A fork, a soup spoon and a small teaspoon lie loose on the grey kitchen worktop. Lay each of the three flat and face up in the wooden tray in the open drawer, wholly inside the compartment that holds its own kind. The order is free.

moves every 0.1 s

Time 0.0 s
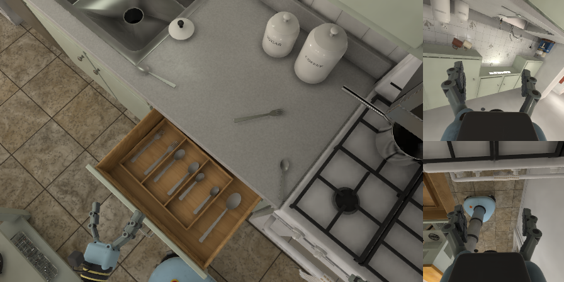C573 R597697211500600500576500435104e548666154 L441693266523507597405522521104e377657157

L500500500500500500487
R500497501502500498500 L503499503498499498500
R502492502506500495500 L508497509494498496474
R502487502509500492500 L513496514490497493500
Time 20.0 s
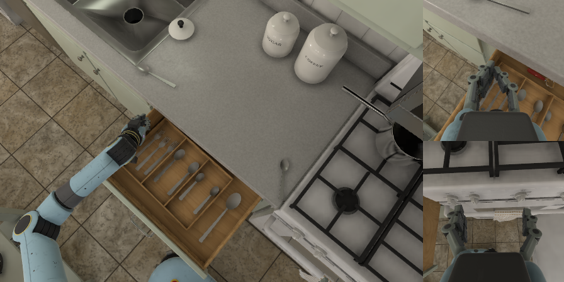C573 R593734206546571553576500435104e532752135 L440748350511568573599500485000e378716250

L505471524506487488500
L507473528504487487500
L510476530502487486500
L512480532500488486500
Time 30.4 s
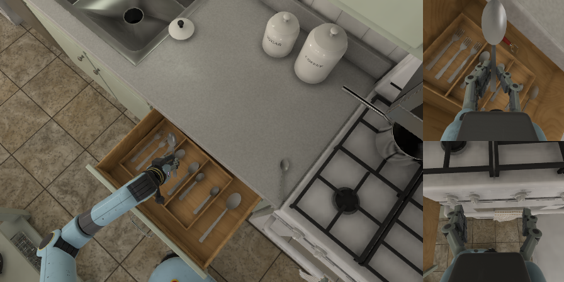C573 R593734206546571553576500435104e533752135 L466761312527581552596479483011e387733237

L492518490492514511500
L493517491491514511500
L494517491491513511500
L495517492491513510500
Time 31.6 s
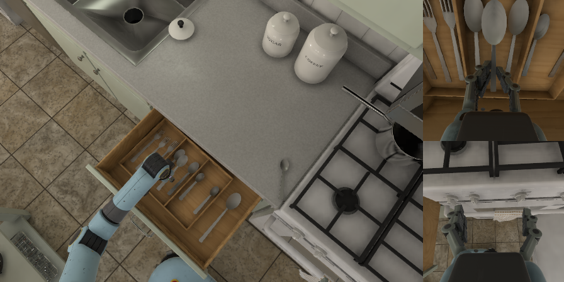C573 R593734206546571553576500435104e532752135 L459787303504600504576499435011e406740240

L498527496496505504500
L499520498499503502500
L499512499
L499506499
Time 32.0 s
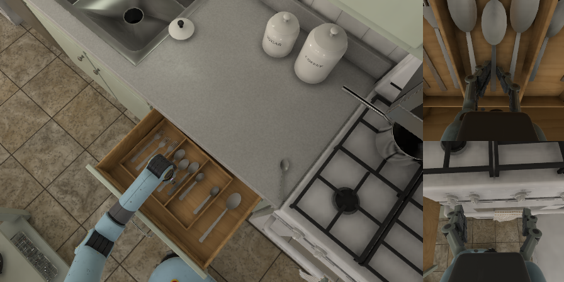C573 R593734206546571553576500435104e532752135 L458795303500600501572500431011e410742238

L499504499500500501512
L499504499499500500500
hold
hold
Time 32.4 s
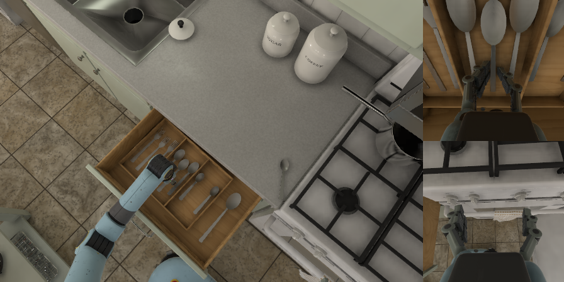C573 R593734206546571553576500435104e532752135 L458796302500600500572500431021e410742238

hold
hold
L501489499500499500500
L504474499502499499500
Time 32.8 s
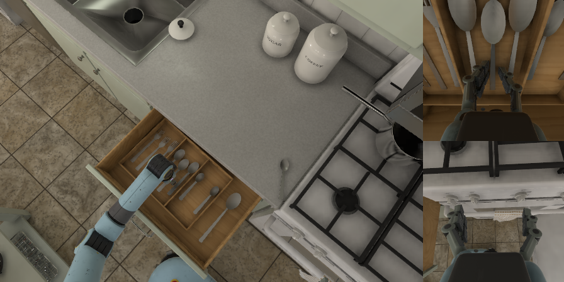C573 R593734206546571553576500435104e532752135 L459792302501600501572500431023e410742239

L514464499507497495500
L522464498510496491500
L528467497512495488500
L529472496513495487500
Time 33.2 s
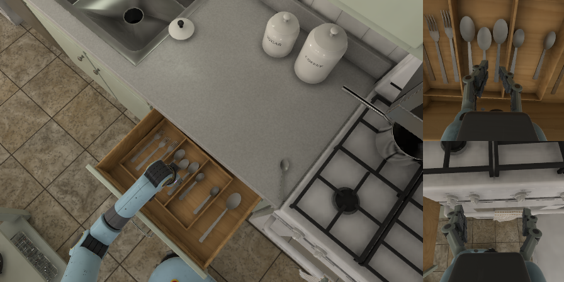C573 R593734206546571553576500435104e532752135 L468778301514598517576501436023e406742237

L529474496513495486500
L529475495513495486508
L531475495513494486500
L532475495512494486500
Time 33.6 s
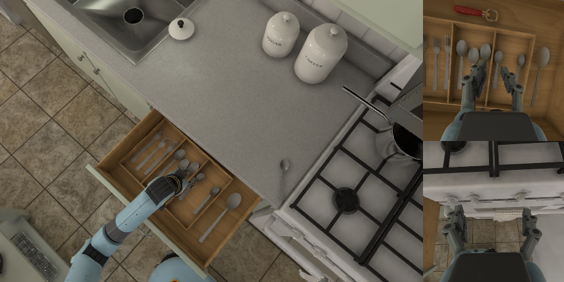C573 R593734206546571553576500435104e532752135 L481767299530588537581497442031e407745231

L534473495512494486500
L536472494511494486500
L541469492508494486500
L544467492505494486500
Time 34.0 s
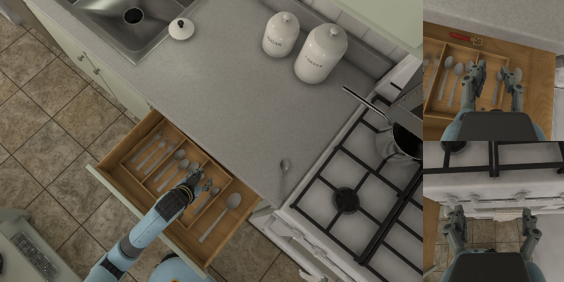C573 R593734206546571553576500435104e532752135 L497754297543574551585487448031e420751220

L546466492501495488500
L545468492496496491500
L547470492491497494500
L548472493487497496500
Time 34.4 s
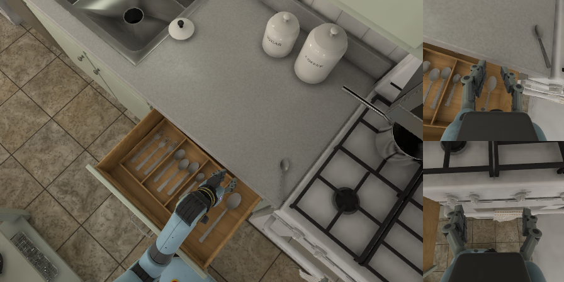C573 R593734206546571553576500435104e532752135 L517741294549573548585473455031e447750216

L547476494483498499500
L544481495482500502500
L542487496482500504500
L542490496482499504500
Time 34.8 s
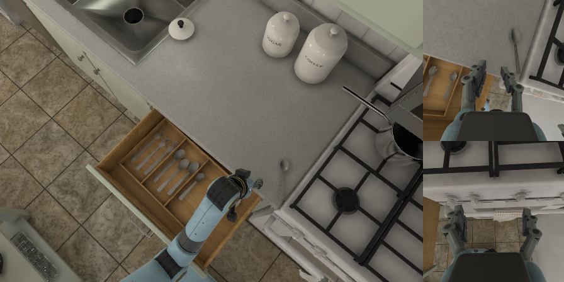C573 R593734206546571553576500435104e532752135 L537734292545585528587465465031e470738226

L543492496482498505500
L543493495482498505500
L539495495484498504500
L532496496488499503500
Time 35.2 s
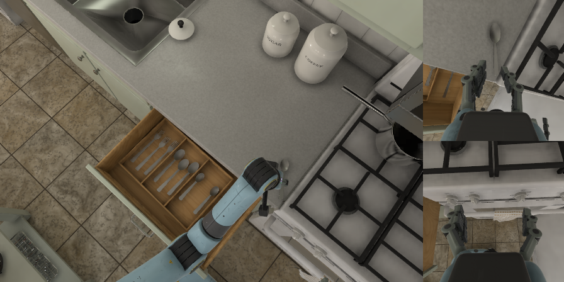C573 R593734206546571553576500435104e532752135 L554732290538592507591465477031e483721236

L518497498493499502500
hold
hold
hold
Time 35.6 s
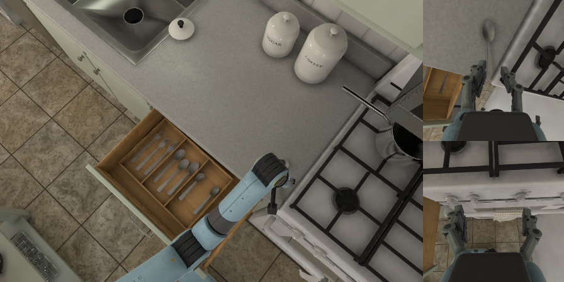C573 R593734206546571553576500435104e532752135 L557731290537593503591465479031e486716239

L505509501500499506495
L510517501499499513500
L510521500498498517500
L506522500499497518500
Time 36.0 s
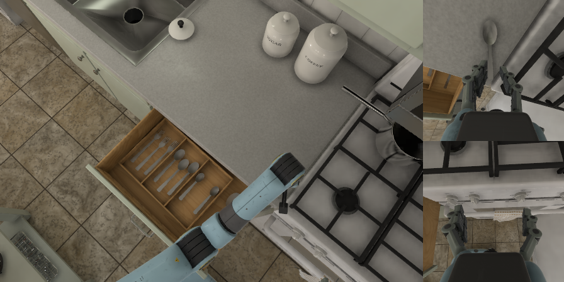C573 R593734206546571553576500435104e532752135 L561739290518598501597483482026e491708240

L503520499499498517500
L500517499499499515500
L498513500500499509500
L498510500
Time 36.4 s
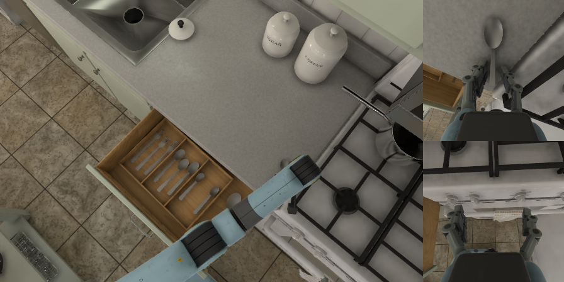C573 R593734206546571553576500435104e532752135 L561746290500600500599500484026e496692243

L499506500500500501500
L500504500
L500504500500500500500
hold
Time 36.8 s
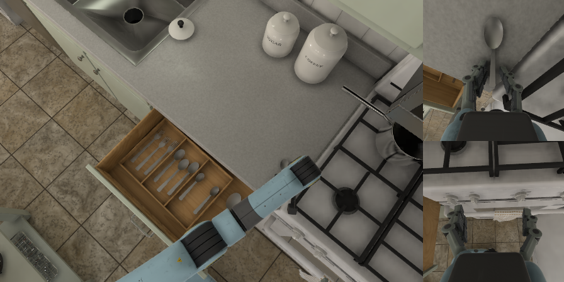C573 R593734206546571553576500435104e532752135 L561746290500600501599500484026e496691243

L500504500500500500490
L500504500500500500490
L499504500500500500490
L498504501499500501480
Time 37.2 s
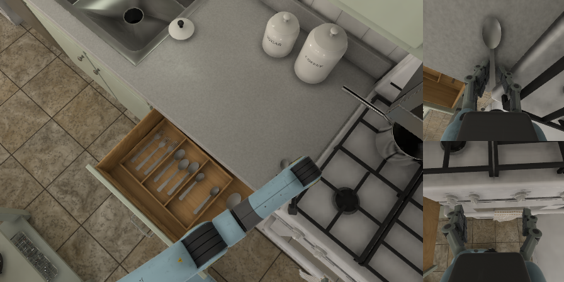C573 R594734206546571553576500435104e532752135 L562746290501600501599500483018e496691243

hold
hold
hold
hold
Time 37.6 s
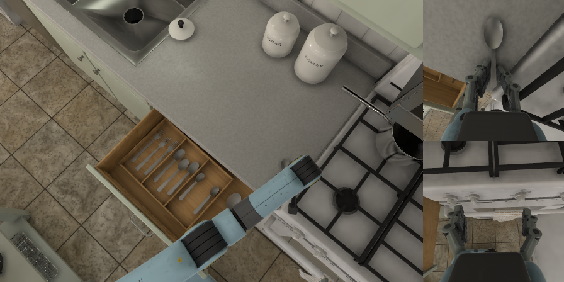C573 R593734206546571553576500435104e532752135 L562746290500600500599500483012e497690244

hold
hold
L497494500500500500500
L495484501500500499500
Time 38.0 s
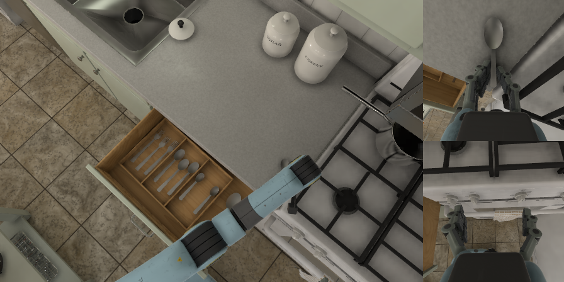C573 R593734206546571553576500435104e532752135 L561745290501600501599500484012e496691243

L490481501500502495500
L482484500501503493500
L477489499501504491500
L475491499503504489500
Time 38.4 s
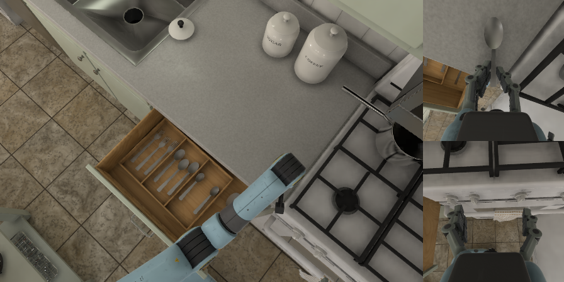C573 R593734206546571553576500435104e533752135 L554738290513599502597488479012e491707240

L473493498505504486500
L472495497507504485500
L473497497509504485500
L474500497510503485500
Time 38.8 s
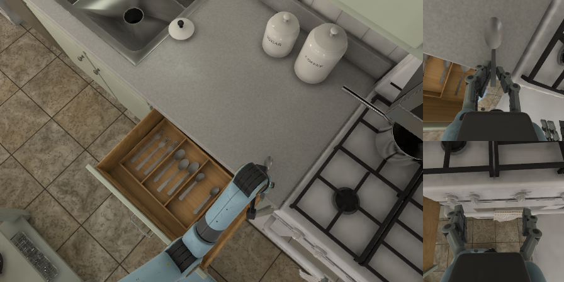C573 R593734206546571553576500435104e533752135 L542736289535593513591470471012e480726233

L473503496511502486500
L470506495513502487500
L469508495514503488500
L465513493515503491500
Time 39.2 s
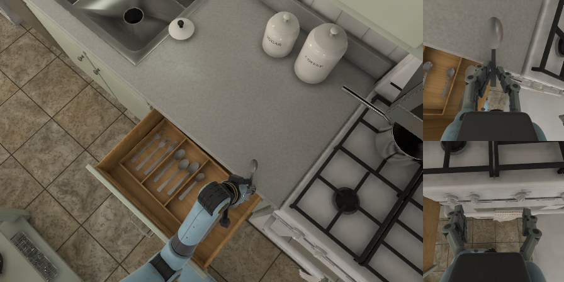C573 R593734206546571553576500435104e533752135 L531738287551582527584461462012e464742223

L461519492516502494500
L458524490515502498500
L457527489513503503500
L457531490508505508500
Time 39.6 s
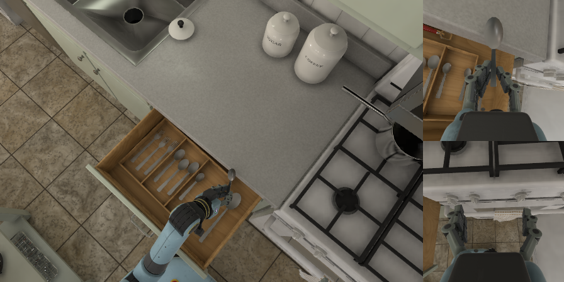C573 R593734206546571553576500435104e533752135 L511749282554573542581469450012e442753209

L460533491502506512500
L465531495497506515500
L472529498494507517500
L477528500492507517500
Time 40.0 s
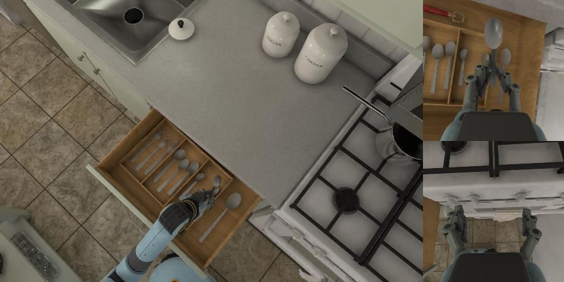C573 R593734206546571553576500435104e533752135 L498762280540585534580485442012e428754210

L480526501491506516500
L482525502490506515500
L484526503490506515500
L485527503490506515500
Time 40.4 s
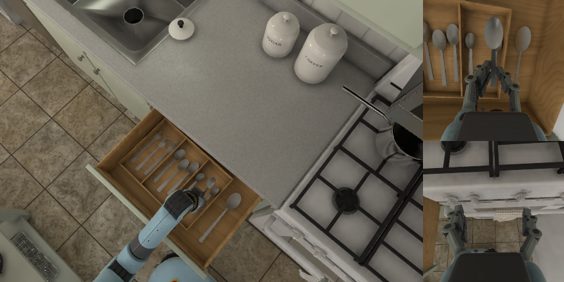C573 R593734206546571553576500435104e532752135 L490774281522596517577494437012e427752218

L485527503490506514500
L485530502490505513500
L486533502491505513500
L490533501494504510500
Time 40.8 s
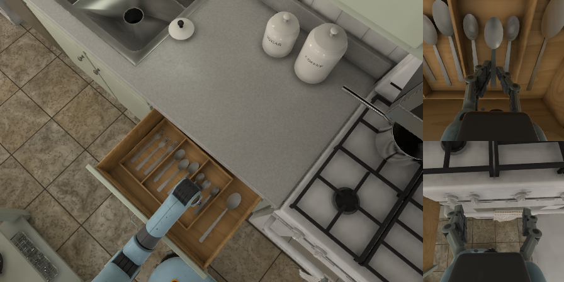C573 R593734206546571553576500435104e532752135 L484788282503600502573499431012e431751223

L495528500497502505500
L497520499
L499512499
L500506499500500500500
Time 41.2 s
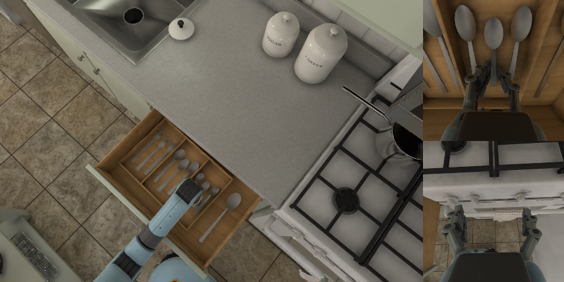C573 R593734206546571553576500435104e532752135 L483795282501600501572500431012e432751222

L500504500500500500512
hold
hold
hold
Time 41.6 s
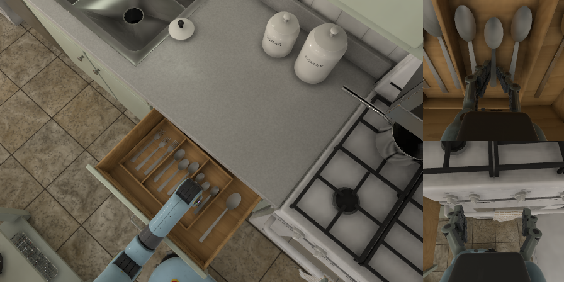C573 R593734206546571553576500435104e532752135 L483795282500600501572500431012e432751222

hold
hold
hold
hold
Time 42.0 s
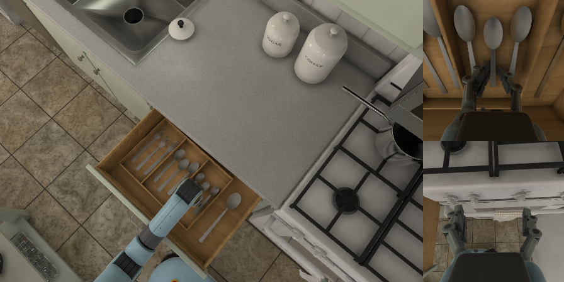C573 R593734206546571553576500435104e532752135 L483796282501600500572500431021e432751222

hold
hold
L500491500
L500478501502500499500
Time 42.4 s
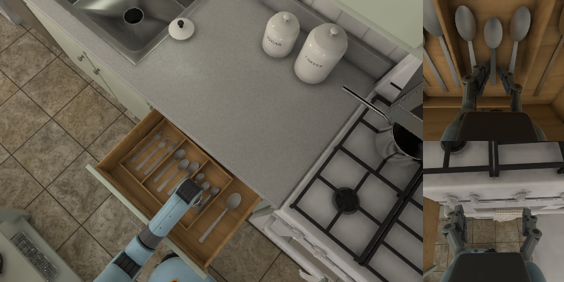C573 R593734206546571553576500435104e532752135 L483793282501600501572500431023e432751222

L502466503506500496500
L502463503510499493514
L503465504513498491500
L504469505514499490524
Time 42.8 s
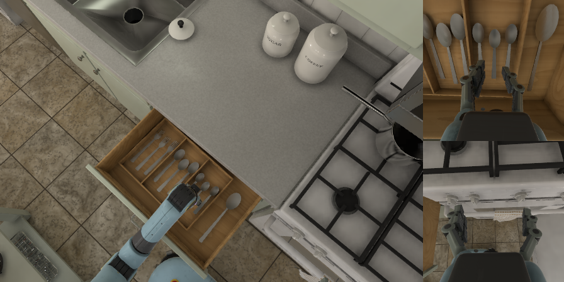C573 R593734206546571553576500435104e532752135 L484778284511598517573503432041e428751221

L504471505514499490500
L504471505514499490517
L504470505514499490500
L504470505514499489521
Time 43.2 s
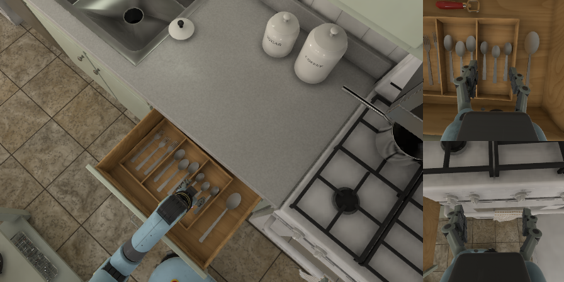C573 R593734206546571553576500435104e533752135 L486766286525590537575506434066e422752217

L503471505514498489500
L503471505514498490521
L503471504514499490500
L503472504513499490520
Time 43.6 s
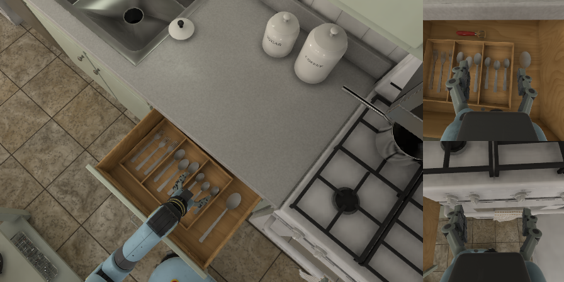C573 R593734206546571553576500435104e533752135 L487753288536576554577508437093e416753213

L503477503511499492500
L502483502509499494500
L501490501
L500496501502500499500
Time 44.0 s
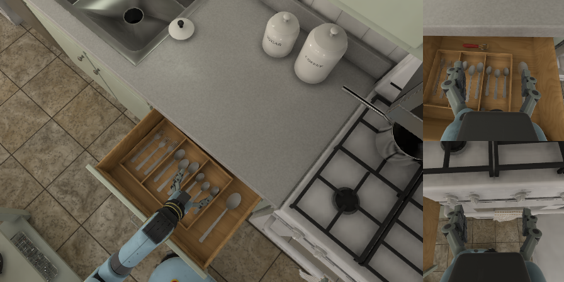C573 R593734206546571553576500435104e532752135 L488747289541567562578509439103e414753210

hold
hold
hold
hold
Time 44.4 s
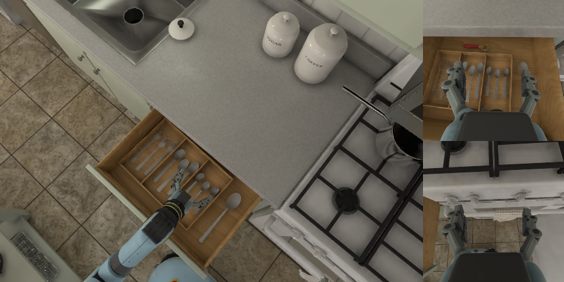C573 R593734206546571553576500435104e532752135 L488747289541567562578509439104e414753210

hold
hold
hold
hold
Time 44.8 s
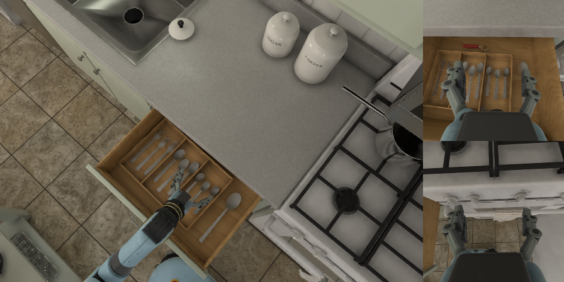C573 R593734206546571553576500435104e532752135 L488747289541567562578509439103e414753210

hold
hold
hold
hold
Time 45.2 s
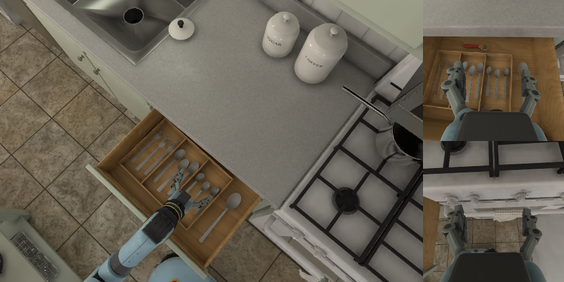C573 R593734206546571553576500435104e532752135 L488747289541567562578509439103e414753210

hold
hold
hold
hold
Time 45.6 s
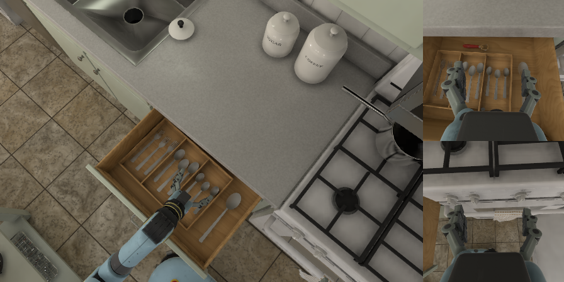C573 R593734206546571553576500435104e532752135 L488747289541567562578509439103e414753210

done
